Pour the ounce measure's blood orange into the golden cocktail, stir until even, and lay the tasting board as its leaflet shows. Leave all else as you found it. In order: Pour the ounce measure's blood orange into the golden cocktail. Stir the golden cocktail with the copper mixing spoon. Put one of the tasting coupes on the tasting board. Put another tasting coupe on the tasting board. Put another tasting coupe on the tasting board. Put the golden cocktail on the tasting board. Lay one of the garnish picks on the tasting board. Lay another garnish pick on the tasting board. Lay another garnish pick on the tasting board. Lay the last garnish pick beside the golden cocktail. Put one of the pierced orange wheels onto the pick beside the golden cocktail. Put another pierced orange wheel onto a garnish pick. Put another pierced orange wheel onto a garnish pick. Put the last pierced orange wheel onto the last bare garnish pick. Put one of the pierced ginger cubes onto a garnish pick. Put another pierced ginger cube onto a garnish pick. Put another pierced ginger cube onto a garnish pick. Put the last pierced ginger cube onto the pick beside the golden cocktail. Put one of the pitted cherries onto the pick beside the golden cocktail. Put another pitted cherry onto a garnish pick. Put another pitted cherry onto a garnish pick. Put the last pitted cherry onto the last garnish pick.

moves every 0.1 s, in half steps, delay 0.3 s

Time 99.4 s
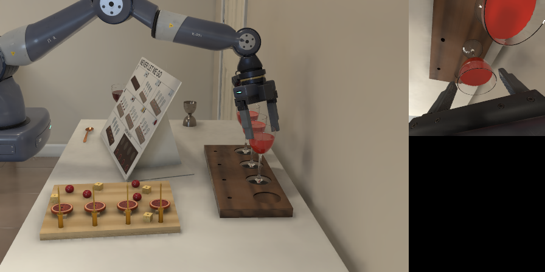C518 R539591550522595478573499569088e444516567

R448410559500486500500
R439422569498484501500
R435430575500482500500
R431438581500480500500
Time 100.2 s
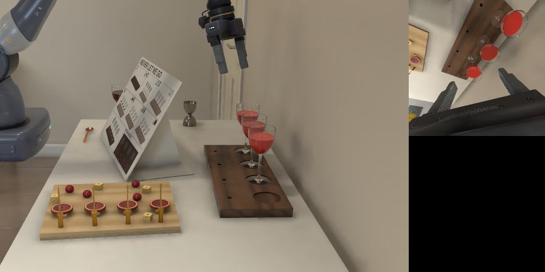C518 R517557577527595483555500583088e419485578

R421474589500478500500
R420478592500478500500
R418484593501478502500
R420490592501478502500
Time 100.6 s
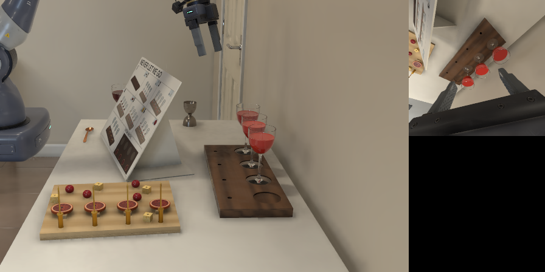C518 R501550597529595487541500591088e404476583

R418494593503478501500
R418498593503478501500
R418502593500478500500
R420506592500478500500
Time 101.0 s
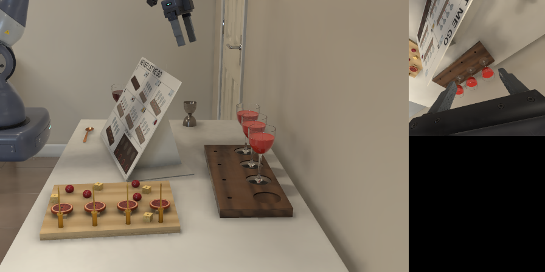C518 R484548618530595492525500597088e392471586

R421512589501478502500
R421518589501478502500
R421524589501478502500
R421530589503478501500
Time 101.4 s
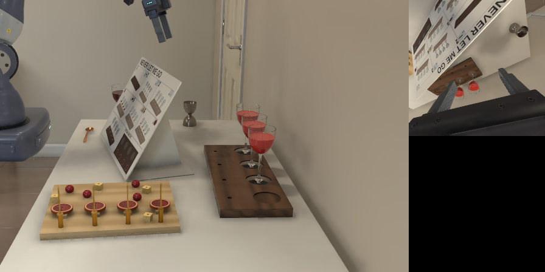C518 R467549638531595497509500600088e385470590

R424536586503478501500
R426544585502478499500
R427554583500478500500
R431566577501478502500
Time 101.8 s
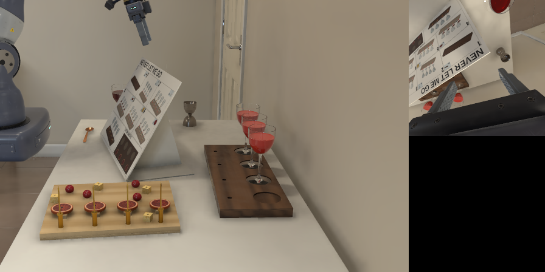C518 R450555658531595502492500600088e381470595

R439574569501478502500
R450584559503480501500
R460590546502484499500
R472586528500490500500
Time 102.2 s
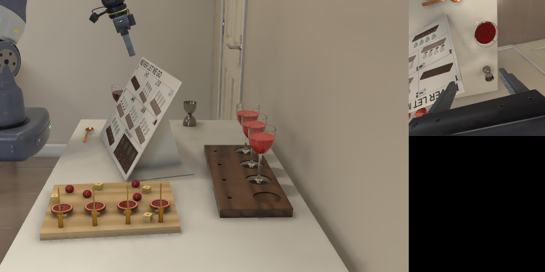C518 R436569675530595507476501597088e381474606

R484576515501494502500
R493554505
R497532499
R499512498
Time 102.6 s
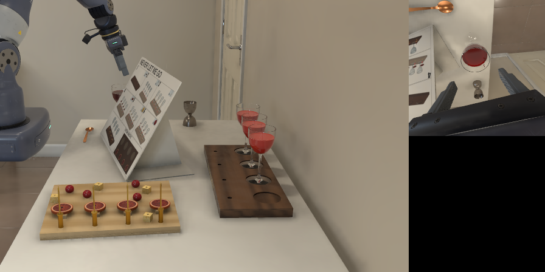C518 R429588683529595510467500595088e384480617

hold
R499498498
hold
hold
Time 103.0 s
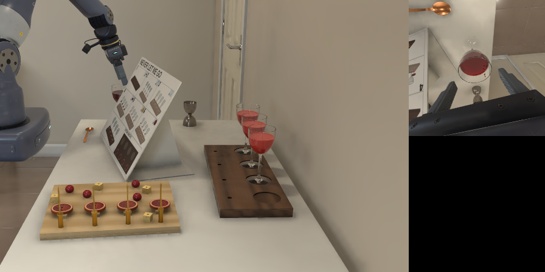C518 R429592683529595510467500594088e385481619

hold
R501498497
hold
hold
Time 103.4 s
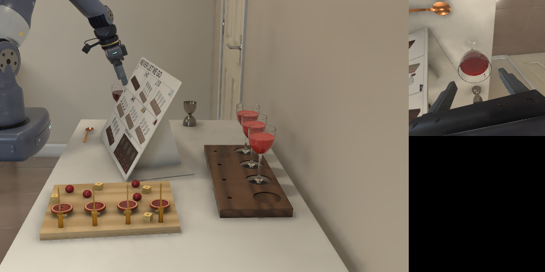C518 R429592683529595510467500594088e385481619

hold
R499514498
R497532499
R497548499
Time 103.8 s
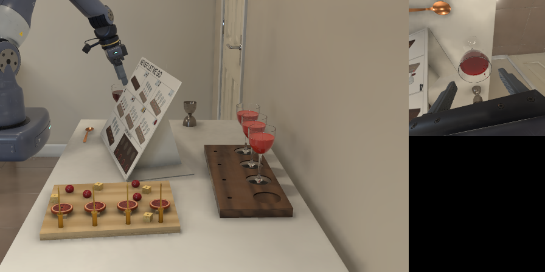C518 R429592683529595510467500594088e385481619

R497554499
R497546497
R499530496
R499514498
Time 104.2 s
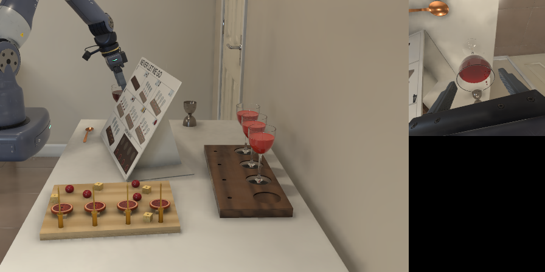C518 R429602683529595510467500594088e387485624

hold
R499498498
hold
R499500498500500500467
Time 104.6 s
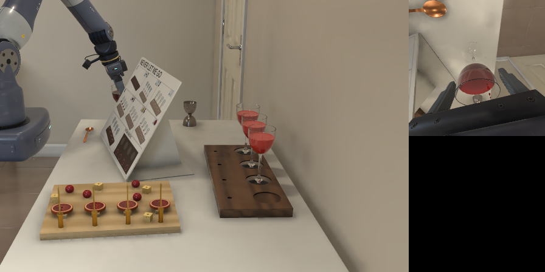C518 R429606683529595510467500594088e388487626

hold
R499498498
hold
hold
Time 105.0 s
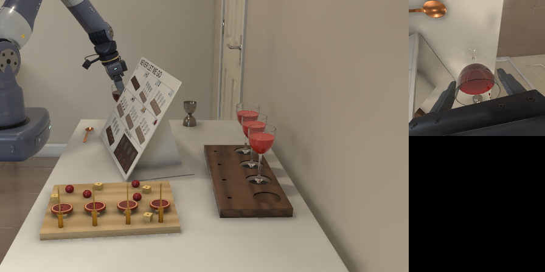C518 R429606683529595510467500594074e388487626

hold
R499496498
R497488497
R490478496
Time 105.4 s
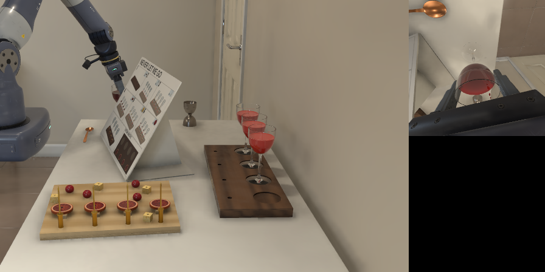C518 R429606683529595510467500594069e388487626

R484464491
R480450488
R477432479500502500500
R476418471
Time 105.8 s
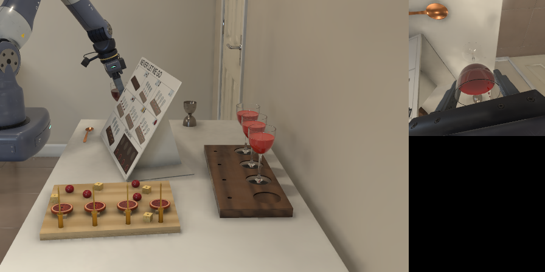C518 R427602683529595510467500594069e386485623

R478414461500504500500
R485416452500506500500
R493418445500506500500
R501418437500508500500
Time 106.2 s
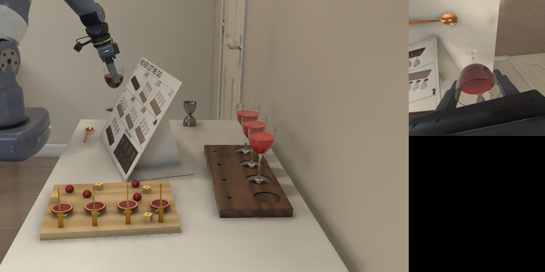C518 R422586677529595510469500595069e379476611

R508424432500508500500
R515428429499510498500
R520434425499510498500
R525438423500512500500
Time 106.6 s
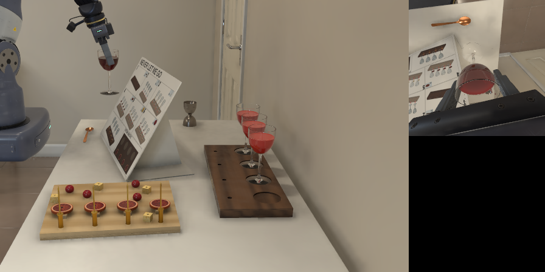C518 R422569664530595509474499596069e373468594

R528442420500512500500
R532444418498512501500
R536448417498512501500
R539452418499512498500
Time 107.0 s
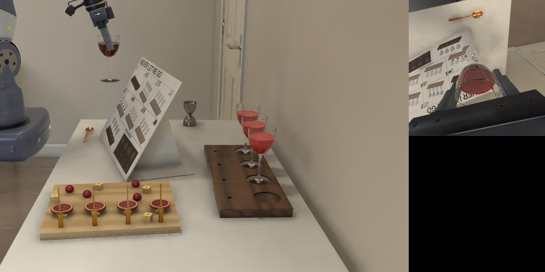C518 R426556648531595506482499598069e367465579

R541456415499512498500
R543460414500512500500
R546462415500512500500
R550464414499512498500
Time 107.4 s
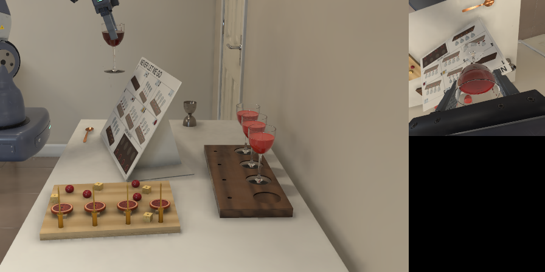C518 R434545630531595503490500600069e360465570

R550468415497512499500
R552472415497512499500
R554474414499512498500
R550478420499512498500
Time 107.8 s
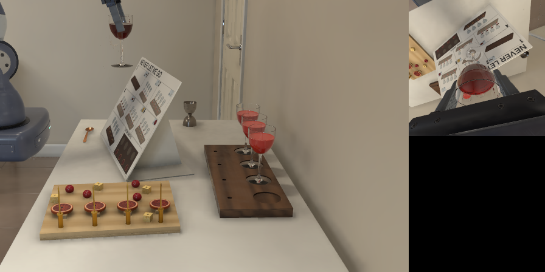C518 R443538612531595501499499600069e355465568

R533486448
hold
hold
hold
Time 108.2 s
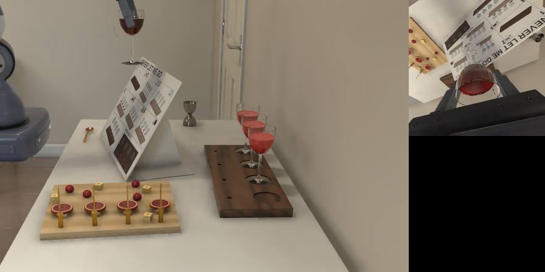C518 R452534597531595499506500600069e356465570

hold
hold
hold
R502500499
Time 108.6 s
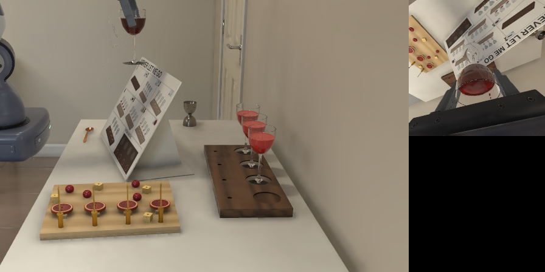C518 R452534597531595498506500600069e356465570

hold
hold
hold
R522492463500506500500
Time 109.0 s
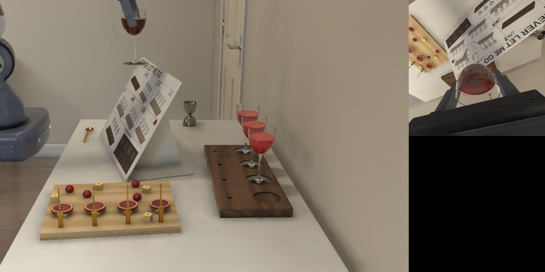C518 R453534597531595498506500600069e356465570

R545486428500510500500
R557486415500512500500
R557488417500512500500
R558492419500512500500
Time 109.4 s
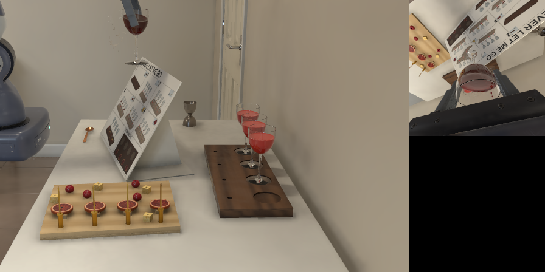C518 R457533590531595497510500600069e358465571

R559494416499512498500
R561498420497510499500
R561502420497510499500
R563506421500512500500
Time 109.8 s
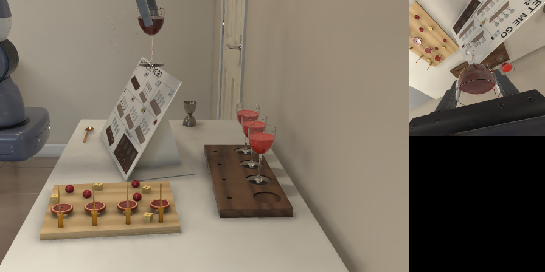C518 R470531572530595495518499598069e368465572

R564508423500512500500
R565512425499512498500
R564516429499512498500
R565520431499512498500
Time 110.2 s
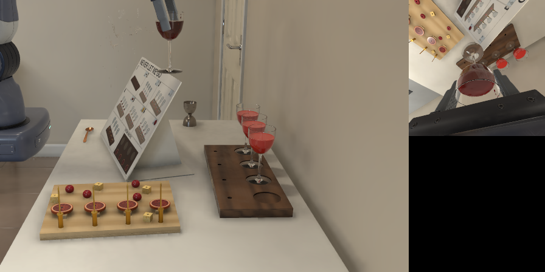C518 R483533555529595492526500596069e383468569

R566526433499510498500
R567532435499510498500
R566536439500512500500
R567542446500512500500
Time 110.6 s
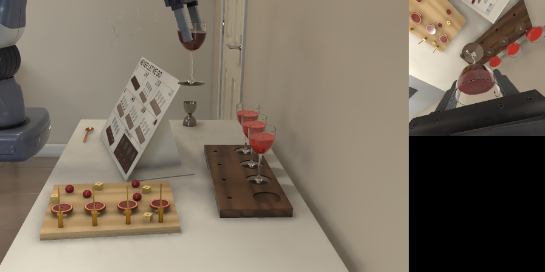C518 R498538540529595490534500594069e399473564

R566548450499512498500
R566554455497512499500
R564558460497512499500
R561566469499510498500
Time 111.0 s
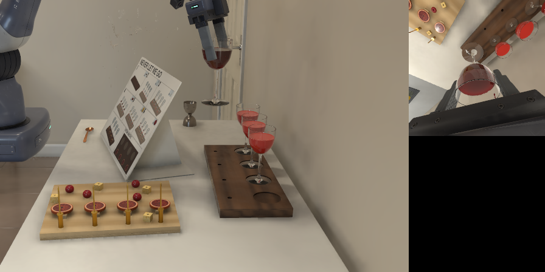C518 R512547527528595487542499591069e415483557

R558570477501510497500
R554574485500510500500
R551578493500512500500
R548582501499510498500
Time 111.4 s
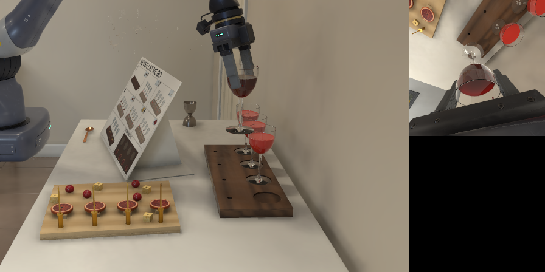C518 R526561520527595485550500587069e429498552

R542582507499508498500
R533574513
R525564514500502500500
R518548512500502500500
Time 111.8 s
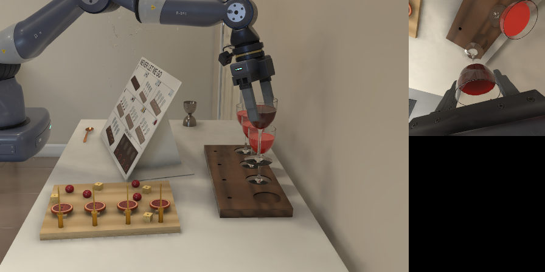C518 R537580519526595483556500583069e441515551

R513534510
R507524508
R505520507
R502510506
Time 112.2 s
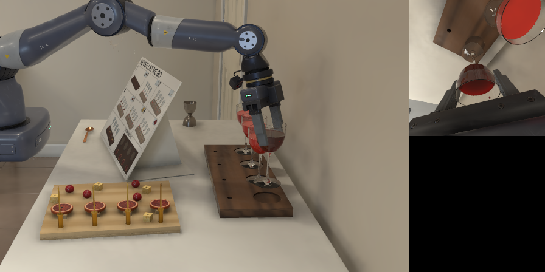C518 R542591521525595482557500582069e445525551

hold
hold
hold
hold
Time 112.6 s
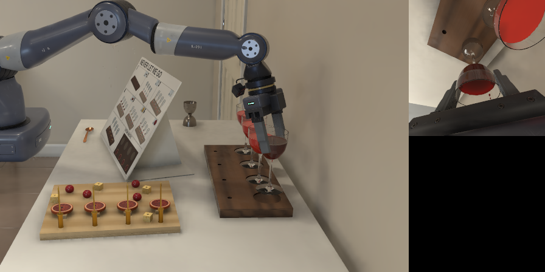C518 R543594522525595482557500582069e446527552

hold
R494496502
hold
hold
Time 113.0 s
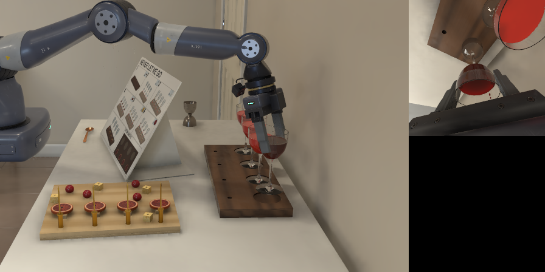C518 R543594522525595482557500582069e446527552

R497496499
hold
hold
R494504502503502497500
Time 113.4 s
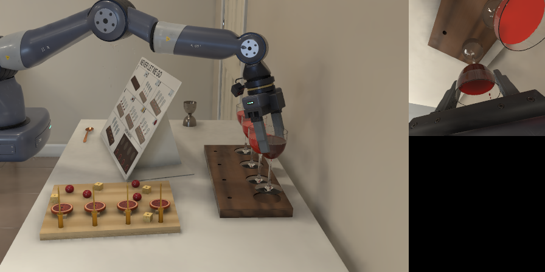C518 R542594522525595482557500582069e446527552

R492510501505502496500
R492512497509500494500
R493512494510500494500
R493510494509500494500
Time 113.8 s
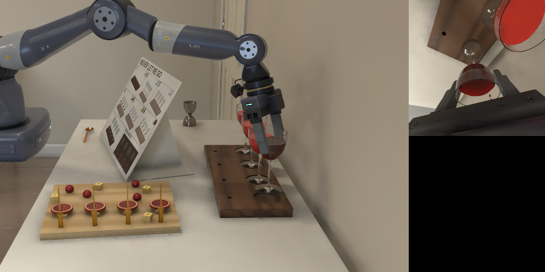C518 R542596522527595484558498581069e445525552

R495506498505500496500
R496506500
R497504499
R497502497
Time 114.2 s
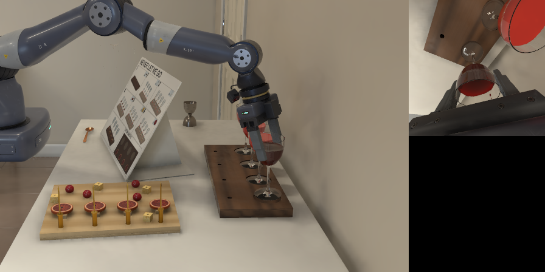C518 R541599522530595489558491581069e444523549

R494498496
R493496494
R494498496
R498500501494500502500
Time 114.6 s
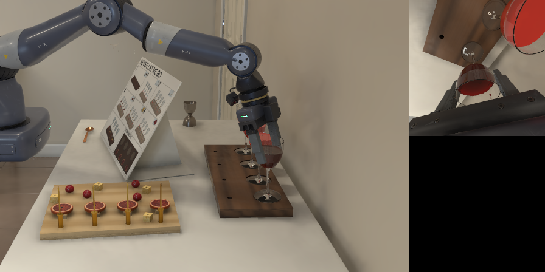C518 R541600521530595490558490581069e444523549

R503500507490500506500
R505504513488500507500
R504508511490500506500
R503506507
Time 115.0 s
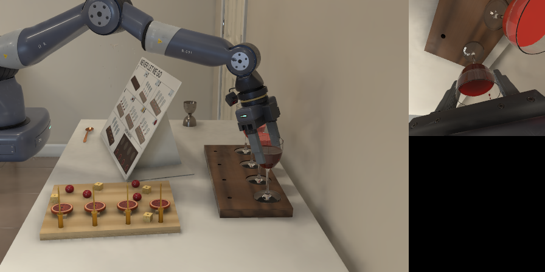C518 R541600521528595486558494581068e445524550

hold
hold
R498498501500500500500
hold
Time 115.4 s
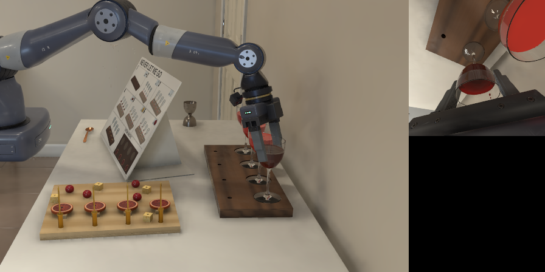C518 R542600523525595481558501581068e446527552

hold
hold
hold
hold
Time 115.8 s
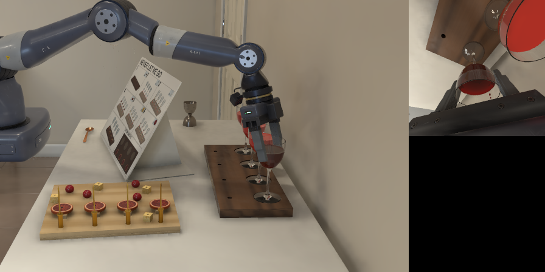C518 R542600523525595481558501581068e446527552

hold
hold
hold
R498502501502500499520
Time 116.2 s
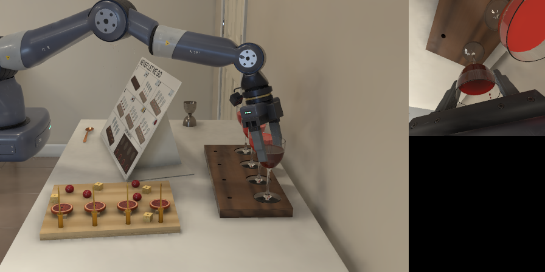C518 R542600523525595481558501581068e446527552

R498506501
R500506500503498501500
hold
hold
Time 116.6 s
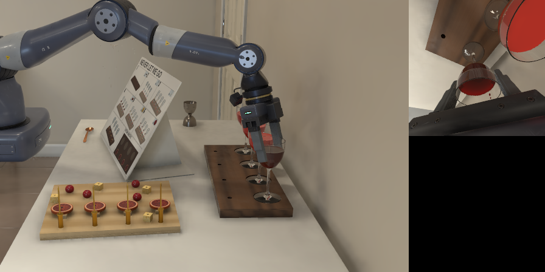C518 R542601523525595481558500581080e446527552

hold
hold
hold
hold
